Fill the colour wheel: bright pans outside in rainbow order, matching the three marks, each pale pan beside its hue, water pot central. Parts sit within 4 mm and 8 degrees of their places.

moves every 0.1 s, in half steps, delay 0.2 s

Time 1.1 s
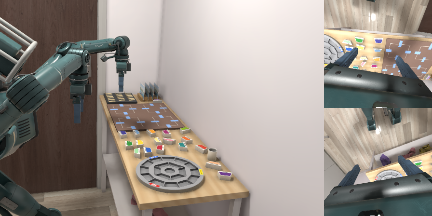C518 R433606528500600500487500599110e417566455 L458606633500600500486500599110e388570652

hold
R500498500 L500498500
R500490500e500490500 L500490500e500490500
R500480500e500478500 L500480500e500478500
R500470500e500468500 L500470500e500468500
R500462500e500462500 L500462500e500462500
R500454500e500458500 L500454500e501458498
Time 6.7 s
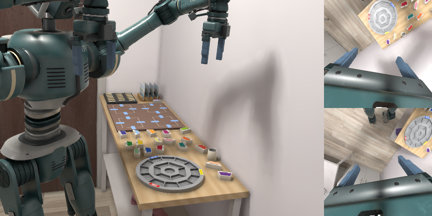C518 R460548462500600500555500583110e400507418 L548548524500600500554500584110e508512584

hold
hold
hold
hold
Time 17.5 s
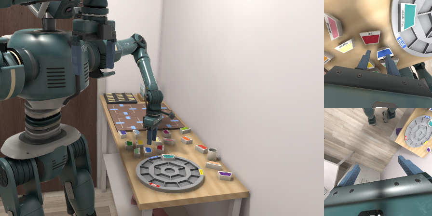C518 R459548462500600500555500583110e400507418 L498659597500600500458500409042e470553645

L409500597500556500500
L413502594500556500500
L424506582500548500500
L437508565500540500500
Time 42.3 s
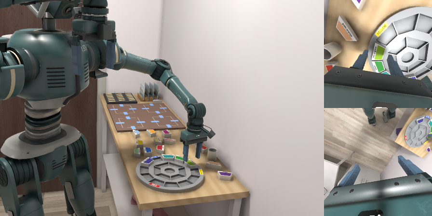C518 R459548462500600500555500583110e400507418 L545660561500600500416500446056e504577618

L527498584494496498500
L529500598493496495500
L532502603493494495500
L531502601495494496500
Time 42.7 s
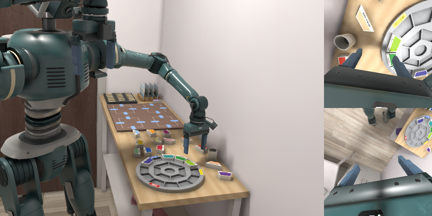C518 R459548462500600500555500583110e400507418 L550657577502600497417500444087e500571625

L527500588495496496500
L523500572497498497500
L517502550499498497500
L510506530498498499500
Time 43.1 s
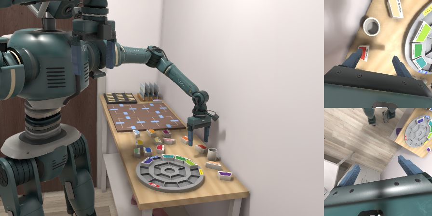C518 R459548462500600500555500583110e400507418 L556657598505600492419500441087e495565630

L504516512
L501524503
L498524499
L498516499
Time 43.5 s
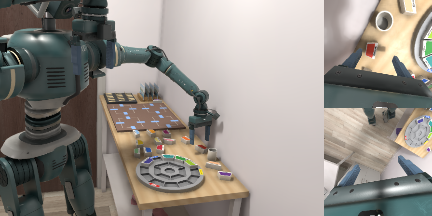C518 R459548462500600500555500583110e400507418 L558659603506599491420500440087e495564631

L500510500
L500508500
hold
hold
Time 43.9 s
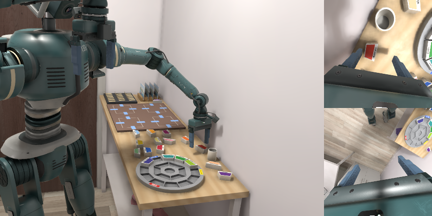C518 R459548462500600500555500583110e400507418 L558662603506599492420500440087e496567630

hold
L502508501
L502518501
L500524500
L500522500
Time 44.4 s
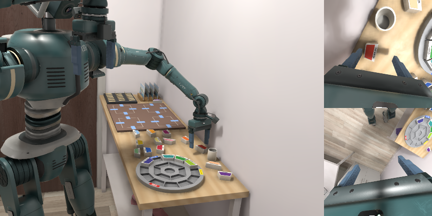C518 R459548462500600500555500583110e400507418 L558663604506599492420500440087e496567629

L500514500
L500508500500500500460
L500504500500500500460
L500502500500500500460
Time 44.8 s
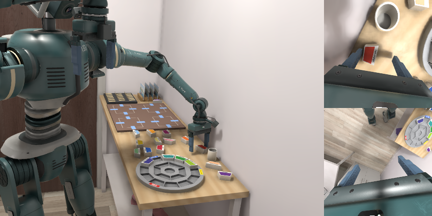C518 R459548462500600500555500583110e400507418 L558668603506599492420500440087e497570628

L500500500500500500460
L500500500500500500460
hold
hold
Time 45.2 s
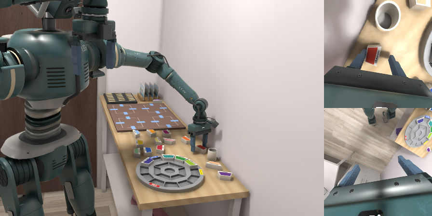C518 R459548462500600500555500583110e400507418 L558668603506599492420500440060e497570628

hold
hold
hold
L500492500
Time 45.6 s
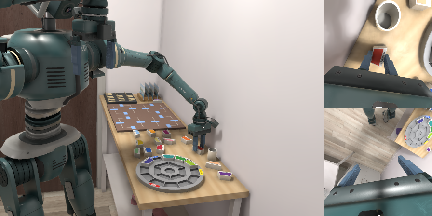C518 R459548462500600500555500583110e400507418 L558668603506599492420500440034e497570628

L500482500
L502468501
L499460497
L494460489500496500500
L489462474500490500500
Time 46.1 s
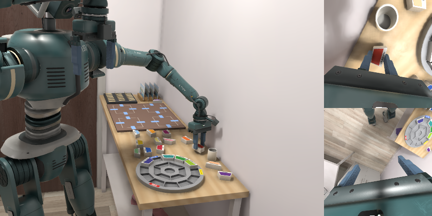C518 R459548462500600500555500583110e400507418 L558665603506599492420500440033e496568629

L480468453500484500500
L473476433499478502500
L464486412501470503500
L456494396501464503500
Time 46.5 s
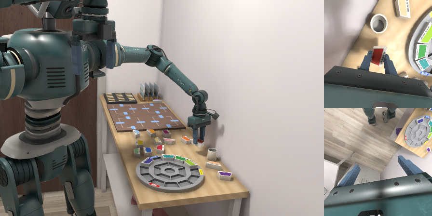C518 R459548462500600500555500583110e400507418 L555656598507599492424500435033e494563631

L452500390502462501500
L452500388500462500500
L454500389499462502500e530538463
L454500389499462502500
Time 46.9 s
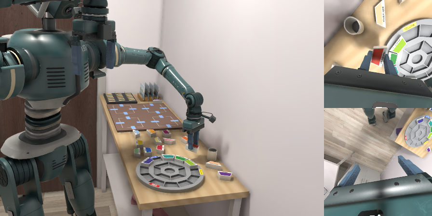C518 R459548462500600500555500583110e400507418 L546655576508600495443500418033e497567629

L453498391500462500500
L452500390500462500500
L454500389500462500500
L455500393500462500500
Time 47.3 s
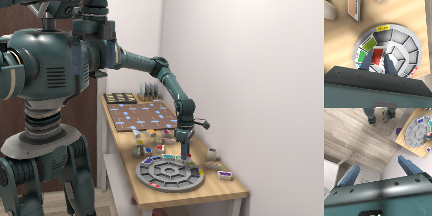C518 R459548462500600500555500583110e400507418 L536655552509600497468500405033e503577619

L460502406500466500500
L468508425498474499500
L478510448498482499500
L487512469500488500500
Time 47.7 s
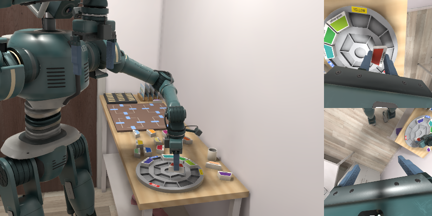C518 R459548462500600500555500583110e400507418 L526655529510600500494500400033e509589602

L493512486
L497512497
L500510500
L500508500
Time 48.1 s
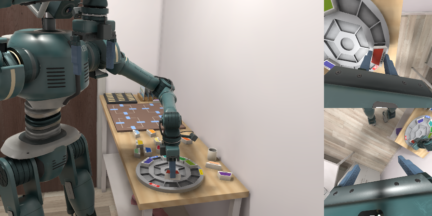C518 R459548462500600500555500583110e400507418 L523657521510600500504500400033e509594595

hold
hold
hold
L500506500
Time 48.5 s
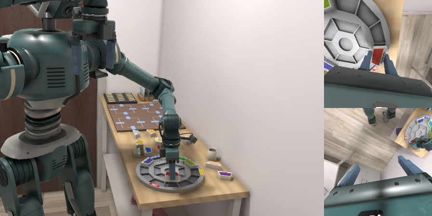C518 R459548462500600500555500583110e400507418 L523659521510600500504500400033e509595595

L501514498
L501522498
L501524498
L500522500
L500518500
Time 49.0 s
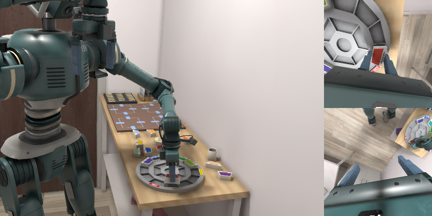C518 R459548462500600500555500583110e400507418 L523662521510600500504500400033e508596594

L498512499
L500510500
hold
hold
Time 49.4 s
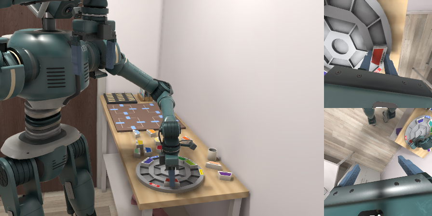C518 R459548462500600500555500583110e400507418 L523666521510600500504500400033e508597594

hold
L500500500500500500510
L500500500500500500509
hold
hold
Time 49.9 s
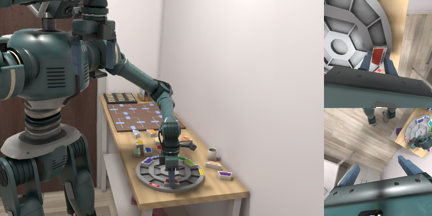C518 R459548462500600500555500583110e400507418 L523667521510599500504500400035e508597594

L500496500
L500488500
L500478500
L500472500e510484502
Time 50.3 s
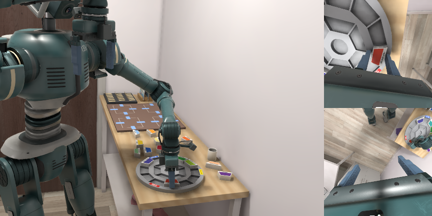C518 R459548462500600500555500583110e400507418 L523666521510599500504500400042e508597594

L498470506500496500500
L493472519500488500500
L482478538499478502500
L474490559497468503500
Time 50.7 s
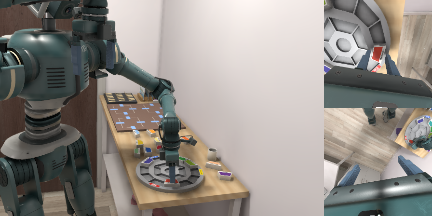C518 R459548462500600500555500583110e400507418 L523661521510599500505500400042e509594595

L465500583495456502500
L458502604494444504500
L451502616496436505500
L450500618496434505500
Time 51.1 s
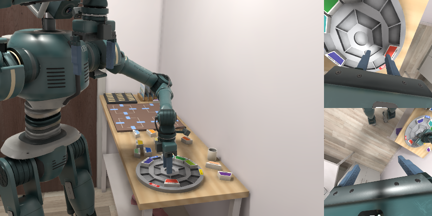C518 R459548462500600500555500583110e400507418 L517658534509600500529497404042e505590607

L450500618496434505500
L450500618498434506500
L448502617498434506500
L450502618498434506500
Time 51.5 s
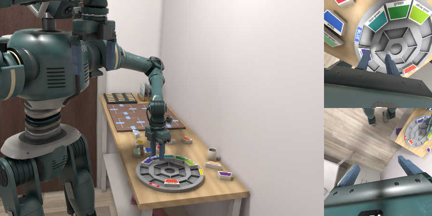C518 R459548462500600500555500583110e400507418 L507658559506600500570495429042e496574628

L453500612498438506500
L456500603499444504500e470412510
L460500594500448504500e463438511
L470504581500456504500e451466521
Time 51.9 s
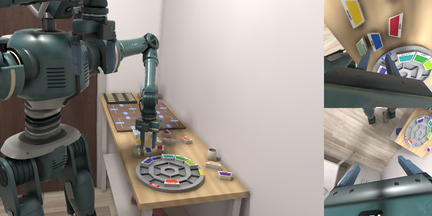C518 R459548462500600500555500583110e400507418 L496658585503600500595497470042e488548636

L473508567499462502500e445486525
L477510551499470502500e452496522
L482512538501480503500e465504516
L490512524501488503500e481508510
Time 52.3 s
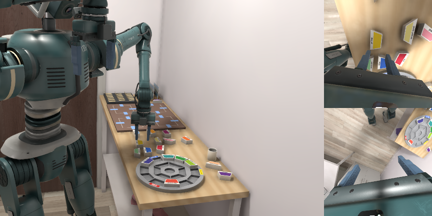C518 R459548462500600500555500583110e400507418 L489659603501600500600499504042e478539640

L494512509e494512504
L499512502e499512504
L500510500
hold
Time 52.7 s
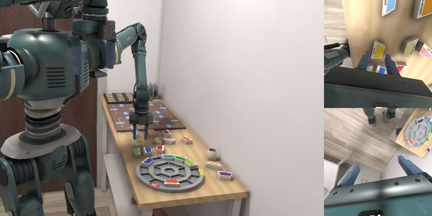C518 R459548462500600500555500583110e400507418 L486662609500600499599500515042e473541642

hold
L500500500
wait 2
L500510500e499514502
L501520503e499524504
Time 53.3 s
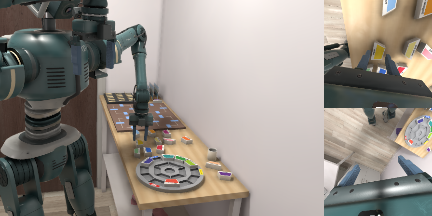C518 R459548462500600500555500583110e400507418 L486663609500600500599500515042e473542642

L501524503e500522504
L500522500e501524503
L500514500e499516502
L500506500500500500487
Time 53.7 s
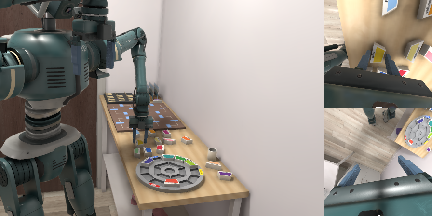C518 R459548462500600500555500583110e400507418 L486667609500600500599500515042e473546643

L500502500
L500502500
hold
hold
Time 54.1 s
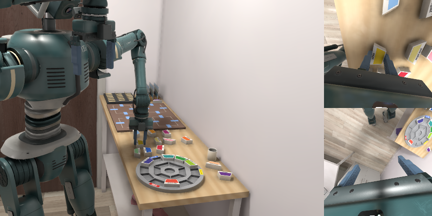C518 R459548462500600500555500583110e400507418 L486668609500600500599500515034e473548643

L500494500500500500495
L500484500
L500470500
L500462500500502500500
L507460492500512500500
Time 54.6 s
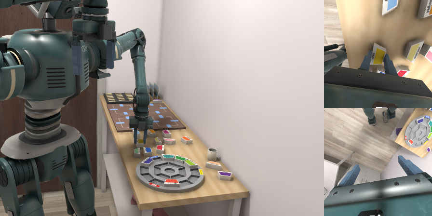C518 R459548462500600500555500583110e400507418 L486666609500600500599500515033e472547643

L517462483500526500500
L531468471500546500500
L542476459501564498500
L557486443501586498500
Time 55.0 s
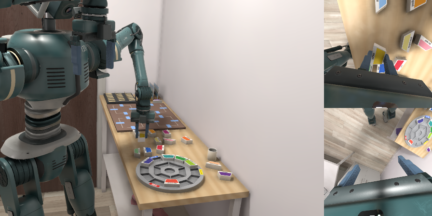C518 R459548462500600500555500583110e400507418 L489658607500600500600500501033e468541644

L568496433498602499500
L571500430498610499500
L573500430498612499500
L573500430501610498500
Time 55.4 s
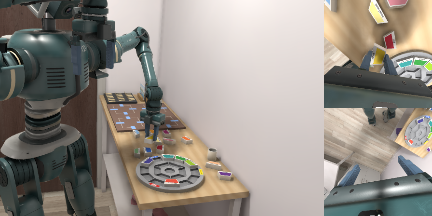C518 R459548462500600500555500583110e400507418 L502655594500600500578500438033e477545641

L573500430499610497500
L571500430499612497500
L571500430498612499500
L571500430498610499500e555544449
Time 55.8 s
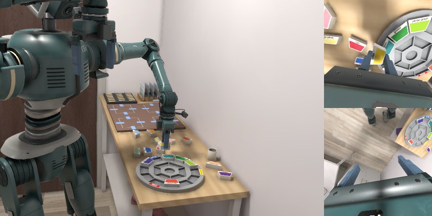C518 R459548462500600500555500583110e400507418 L518655578500600500507500400033e489557635

L574500428499610497500
L574498428499612497500
L568500433501608498500
L563504441499594497500
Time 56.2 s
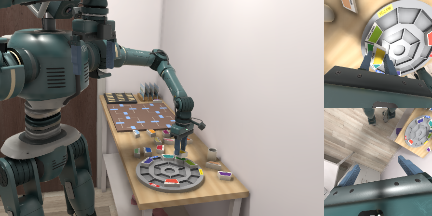C518 R459548462500600500555500583110e400507418 L534655562500600500430500428033e501567624

L550508451498578499500
L534510469500554500500
L521512480501532498500
L510512491499516497500
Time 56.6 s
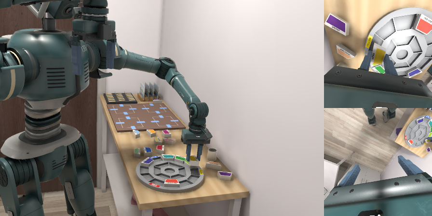C518 R459548462500600500555500583110e400507418 L546656550499600500401499485033e510574611

L503512499
L500510500
L498508499
hold
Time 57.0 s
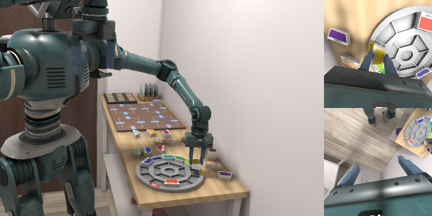C518 R459548462500600500555500583110e400507418 L548659549500600500400500496033e511576608

hold
hold
L500506500
L501512498
L501518498
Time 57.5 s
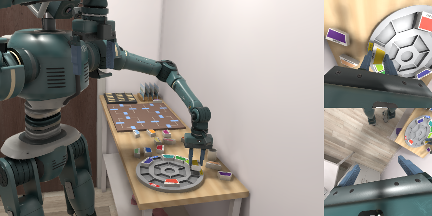C518 R459548462500600500555500583110e400507418 L548660548500600500400500496033e511576608

L500520500
L500518500
L500516500
L500514500
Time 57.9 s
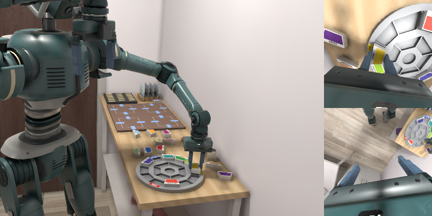C518 R459548462500600500555500583110e400507418 L548664548500600500400500496033e511578606

L500512500
hold
hold
hold
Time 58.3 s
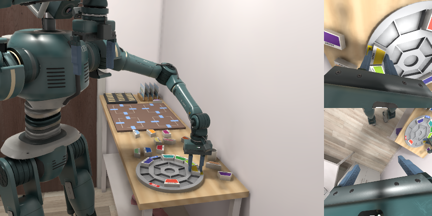C518 R459548462500600500555500583110e400507418 L548666548500600500400500496033e512579605

L500502500499500502510
L500500500499500502509
hold
hold
L500496500
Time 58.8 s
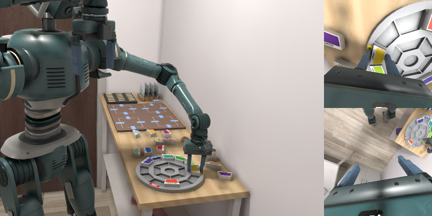C518 R459548462500600500555500583110e400507418 L548666548500600500400500496042e512579605

L500488500
L500480500
L500472500
L500470506
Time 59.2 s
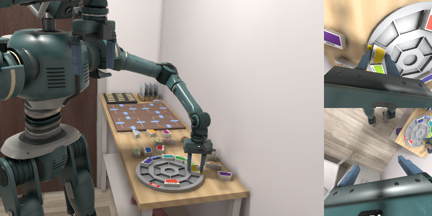C518 R459548462500600500555500583110e400507418 L548665548500600500400500496042e512579606

L499472519500496500500
L499478540500492500500
L497490566502486501500
L496500591502482501500
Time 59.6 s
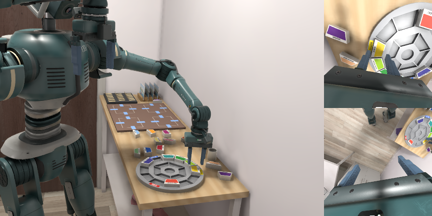C518 R459548462500600500555500583110e400507418 L548659550500600499400500495042e511576609

L496502613500478500500
L495500625500474500500
L494500627500472500500
L494500627500474500500
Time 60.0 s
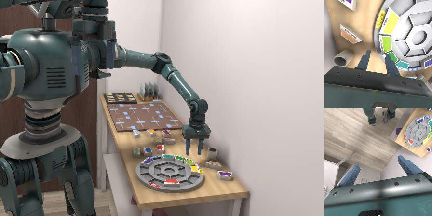C518 R459548462500600500555500583110e400507418 L547658573500600500402500479042e504570621

L495500630500474500500
L495502630500474500500
L496502628500474500500
L496504617500476500500
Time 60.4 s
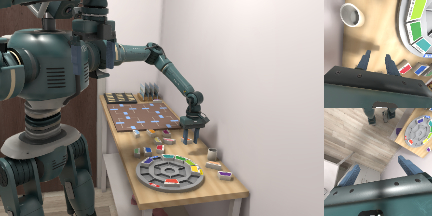C518 R459548462500600500555500583110e400507418 L546658601500600500409500460042e494561632

L496508600502480501500
L498512575502484501500
L498512547500490500500
L499512523500494500500
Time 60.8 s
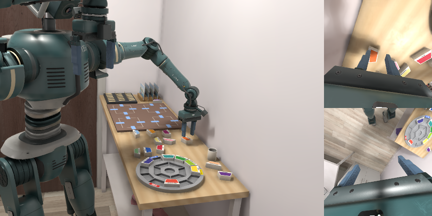C518 R459548462500600500555500583110e400507418 L545659625500600500417500445042e489556636

L499512508
L499512502
L500510500
L500506500
